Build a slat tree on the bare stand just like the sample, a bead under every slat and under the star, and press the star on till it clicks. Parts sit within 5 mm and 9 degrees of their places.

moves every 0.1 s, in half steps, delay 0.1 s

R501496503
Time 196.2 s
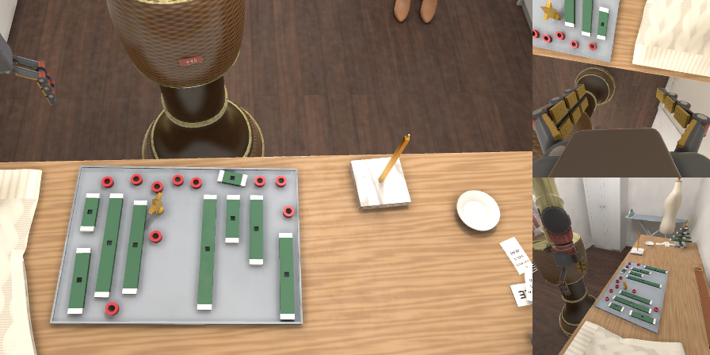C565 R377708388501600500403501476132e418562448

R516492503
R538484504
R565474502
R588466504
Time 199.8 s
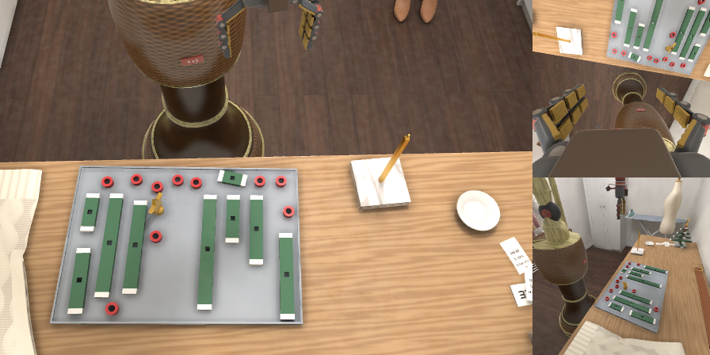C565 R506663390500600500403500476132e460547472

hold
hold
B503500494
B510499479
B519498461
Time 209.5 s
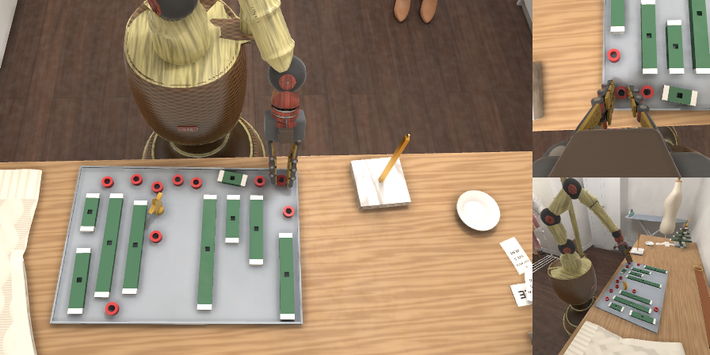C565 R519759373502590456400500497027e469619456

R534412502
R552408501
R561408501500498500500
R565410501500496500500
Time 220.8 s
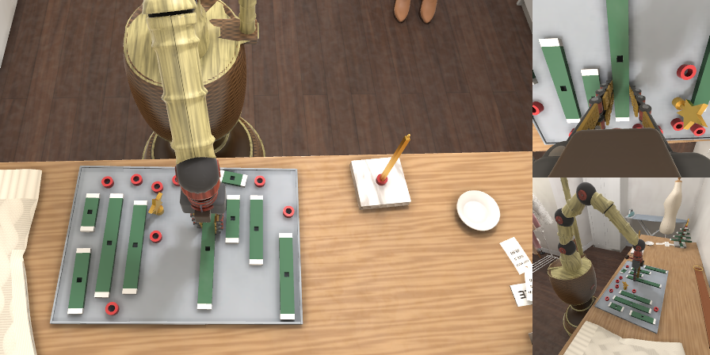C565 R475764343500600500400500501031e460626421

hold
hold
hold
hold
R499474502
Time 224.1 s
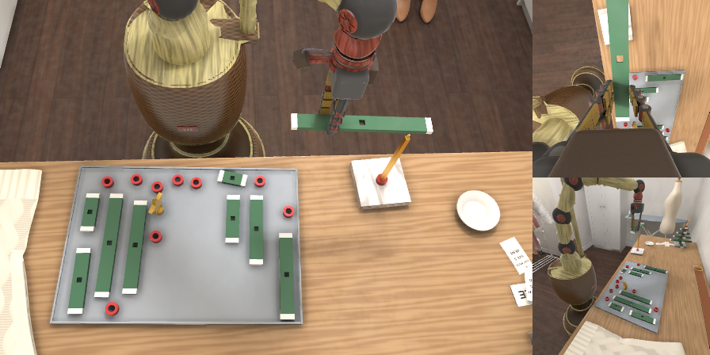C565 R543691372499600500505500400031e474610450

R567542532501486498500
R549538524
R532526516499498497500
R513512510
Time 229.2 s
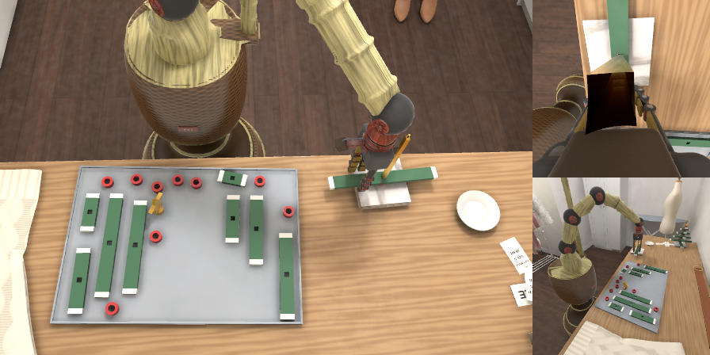C565 R566754370500600500512500401043e498630432

R428474479501502494500
R417480470504504482500
R415486464503504473500
R418490463504506467500
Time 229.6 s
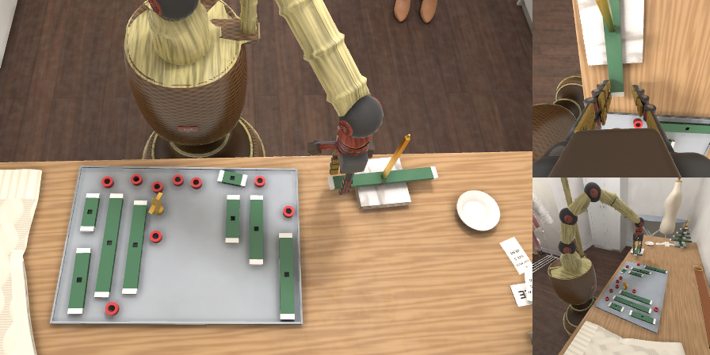C565 R550751364512599501509500400043e485625432

R424494464503506464500
R424498464503506464500
R425502467501506468500
R424506468501506474500
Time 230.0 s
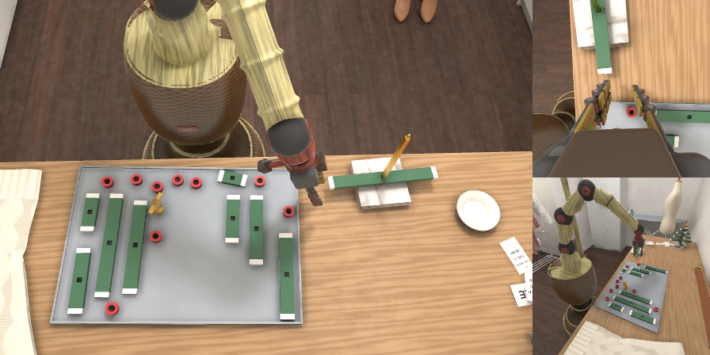C565 R534751357537593502505501400043e472623431

R433508474499504482500
R447508481
R468504488
R486500496
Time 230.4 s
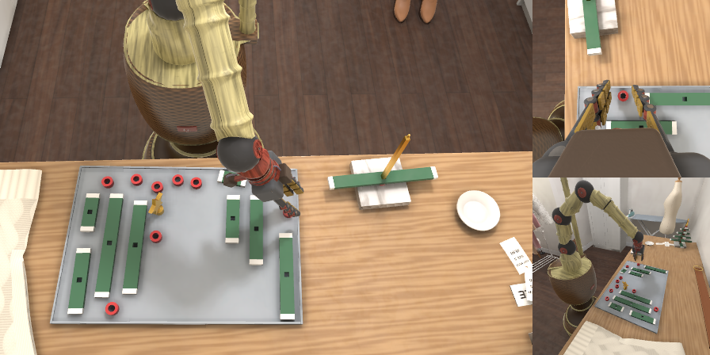C565 R523753352544590501503500400043e466624428

Re505500485
hold
R497496501500500500500
hold
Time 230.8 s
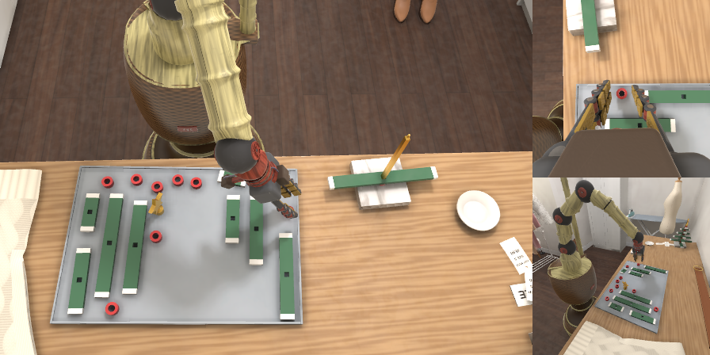C565 R523753352544590501503500400043e466624428

R497508503
R495524502
R496534500
R496532498
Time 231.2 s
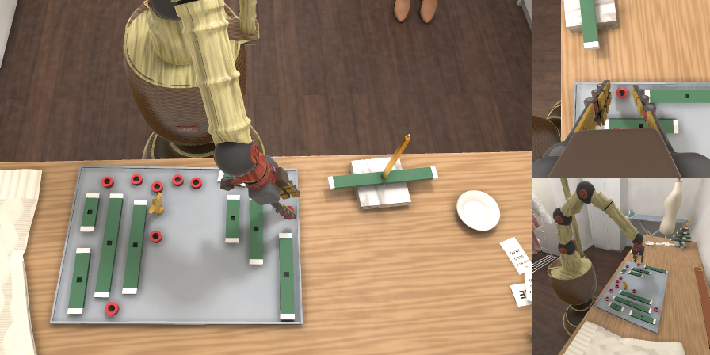C565 R522757352544590502503500400043e466626425

R497526501
R497520503
R498512504
hold
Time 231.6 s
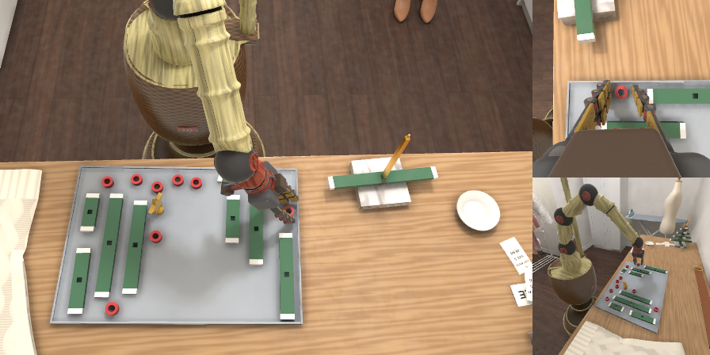C565 R522763352544590502503500400043e467628423

R497498501500498500500
R497496501500498500460
R497496501500500500460
R498496504500500500460
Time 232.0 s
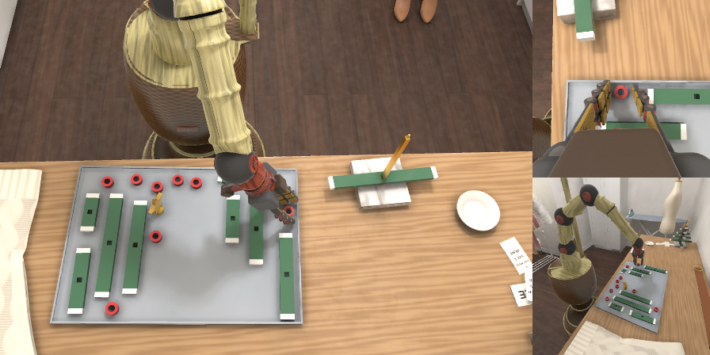C565 R522763351544590502504500400043e467628423

hold
R499496502500500500460
hold
hold
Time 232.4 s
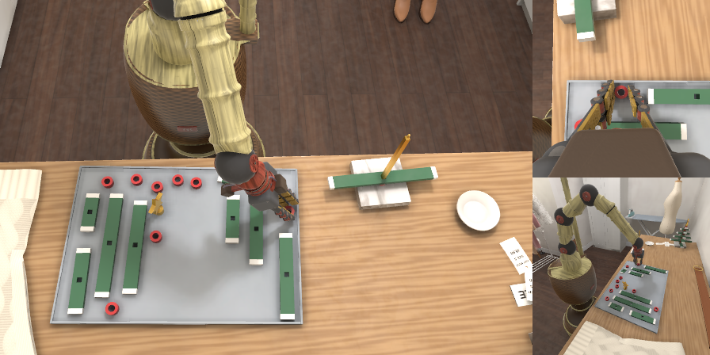C565 R522763352543590502504501400027e467628423

hold
hold
hold
hold
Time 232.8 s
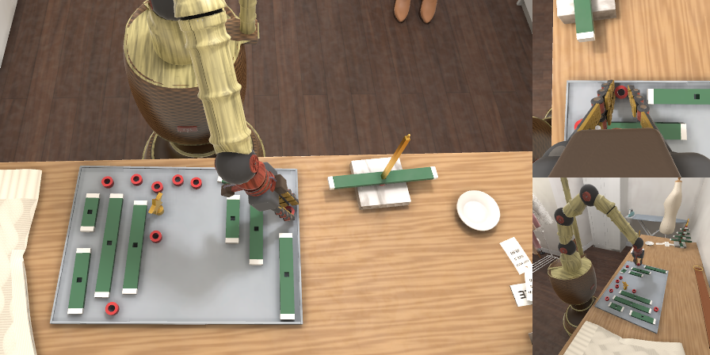C565 R522763351543590502504501400027e467628423

hold
R498472504
R505446504
R520418509500506500500
R534410517500512500500
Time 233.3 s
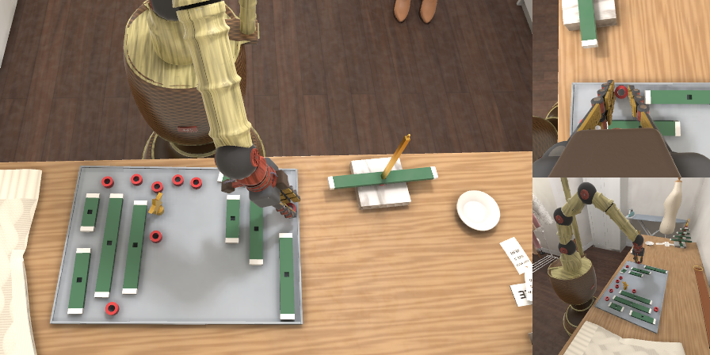C565 R524754352544590501502501400027e466624428

R546410520500524500500
R546424520500532500500
R545432516501538498500
R543436517501538498500
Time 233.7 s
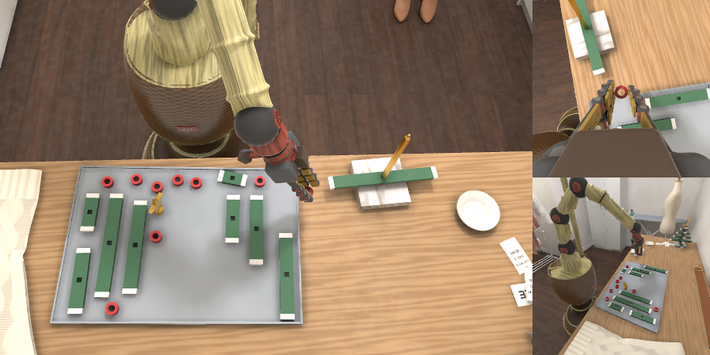C565 R534738356543590492481500402027e466616440

R543434517501538498500
R544436520501538498500
R545436518500538500500
R545438518500538500500
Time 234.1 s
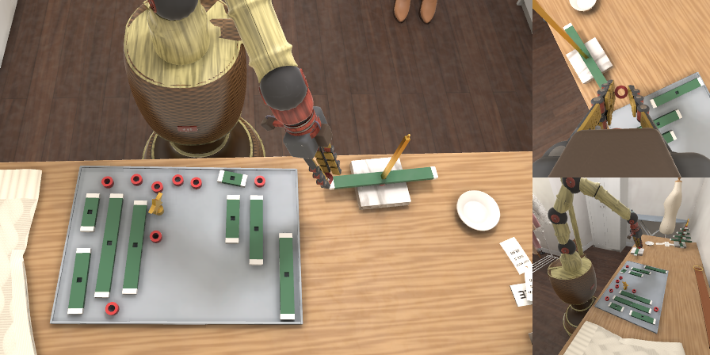C565 R543725359539590480454500411027e466612450

R545438518501538498500
R544440520501540498500
R546440520498540499500
R548442519498540499500
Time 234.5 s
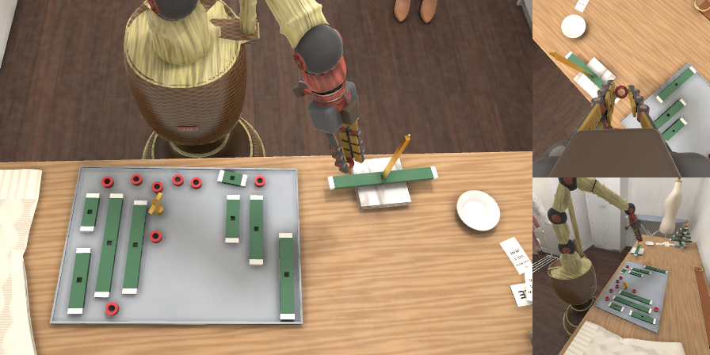C565 R553713363532590470432500427027e467609456

R550444520501540498500
R552446521501540498500
R556448523500538500500
R563450526500536500500
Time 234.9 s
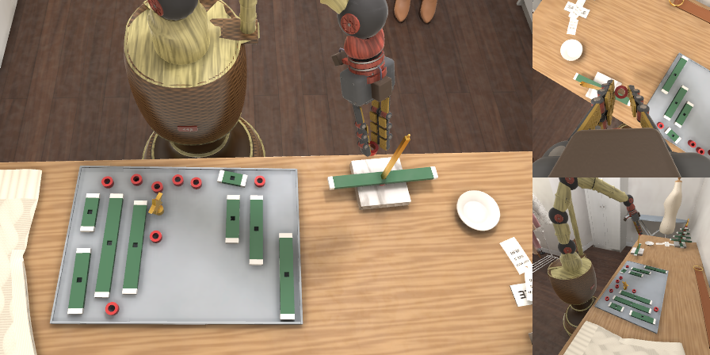C565 R565703367522590462414500449027e472609458

R570458529501530498500
R574472531501520498500
R561488525
R544500520499502497500
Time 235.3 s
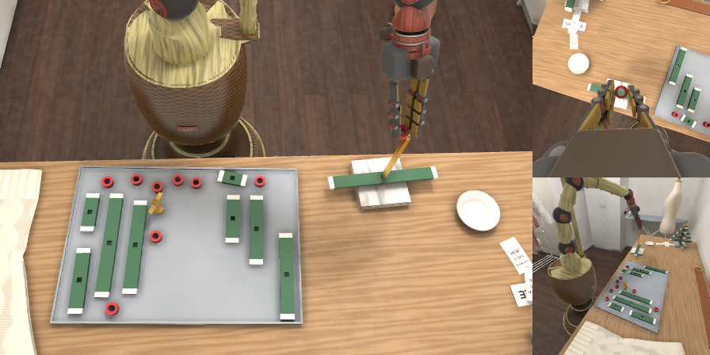C565 R580697372516590460407500463027e482611456

R519504511
hold
hold
R497496503500500500500
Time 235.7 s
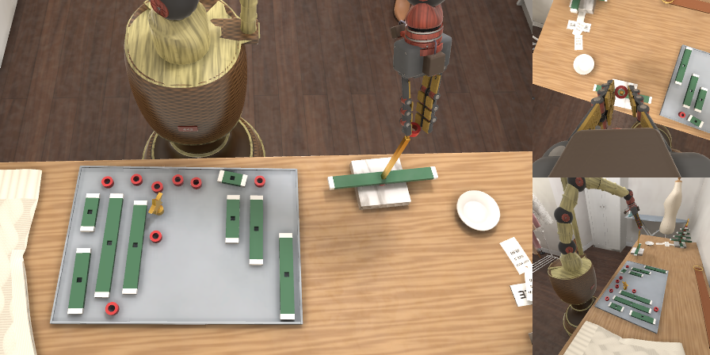C565 R582698373517590459407501463027e483612456

R498498504
R498504504
R496512505499502502500
R496516505
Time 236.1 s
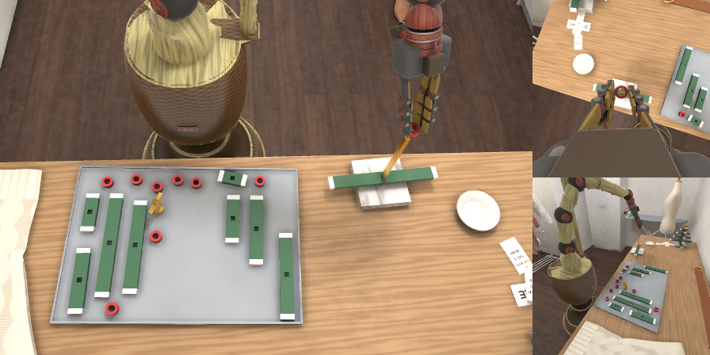C565 R582699373516590459407500463027e484612456

R497516503
R497516503
R497516503
R497516503
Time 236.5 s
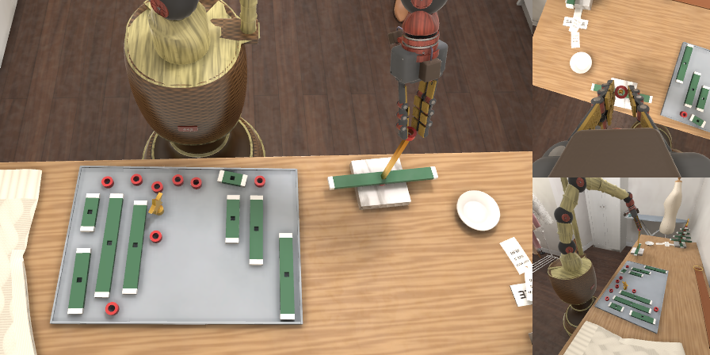C565 R582704374515590459407499464027e485613455

R497514501
R497508501
hold
R497498503
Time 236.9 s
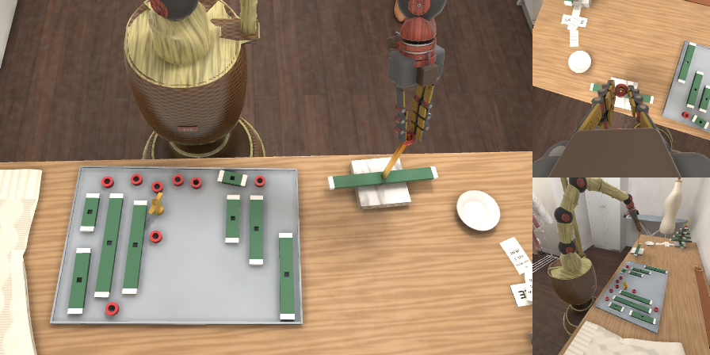C565 R582706374516590459407500464025e485613455

hold
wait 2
R499510502
R499526502
R497548501
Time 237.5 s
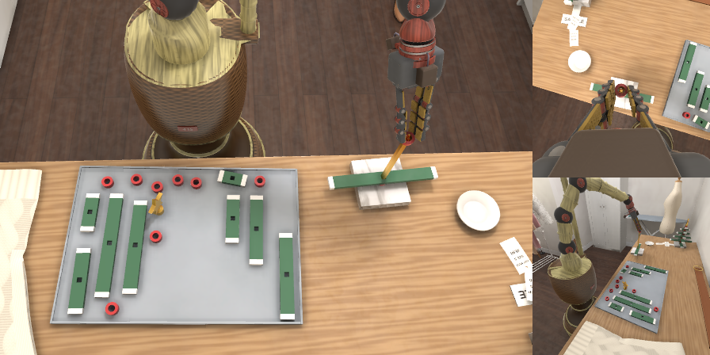C565 R582708374516590459407500464025e486614455

R498570499
R496580498
R496588498
R498596499
